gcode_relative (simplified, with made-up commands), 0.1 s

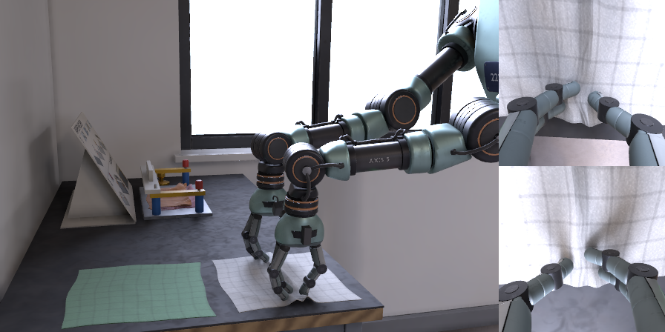R 629 -102 18, 1 4 -100, 100 2 1, 19, tips 0 -18 145, 12 11 147, -12 26 147. L 625 84 18, 2 -4 -100, -100 -2 -2, 16, tips 0 15 146, 12 -10 147, -12 -26 147. Base. Camera 906 947 426, -21 -96 -19, -98 21 1

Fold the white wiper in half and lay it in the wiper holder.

T1 G91 G1 X0.2 Y0.7 Z-1.3 A0.0 B0.0 C0.0 S16.6
T1 M100 (index) 0.0 -1.4 0.0
T2 G91 G1 X0.3 Y0.5 Z0.4 A0.0 B0.0 C0.0 S12.2
T2 M100 (index) 0.0 1.6 0.1
